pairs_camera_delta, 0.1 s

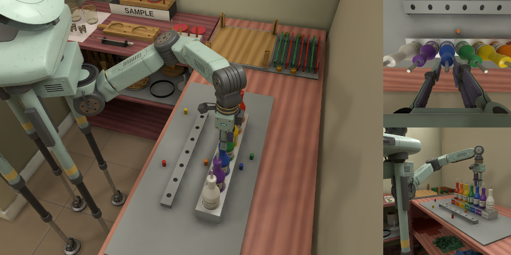R 106 43 963, 4 67 74, 31 -71 63, 27. Base. Camera 981, -4 -67 -74

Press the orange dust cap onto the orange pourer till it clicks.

position x=+0 y=+1 z=+1 grip=+1 | base forward=+0 left=+0 turn_left=+0.0
